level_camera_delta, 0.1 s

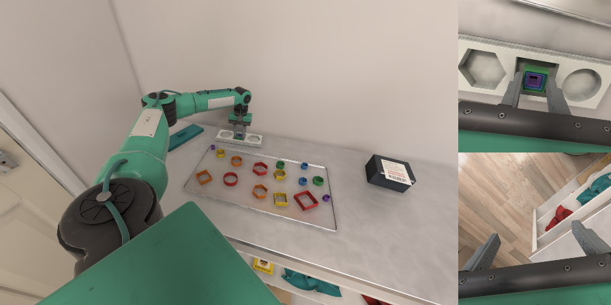R 577 286 -162, 0 100 0, -67 0 74, 110. L 54 516 744, 0 100 0, -97 0 26, 35. Base. Head 48 41. Camera 552, 0 65 76, 100 0 0

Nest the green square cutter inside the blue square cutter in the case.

R500500500 L500502500500500500496 B500500500 E500500
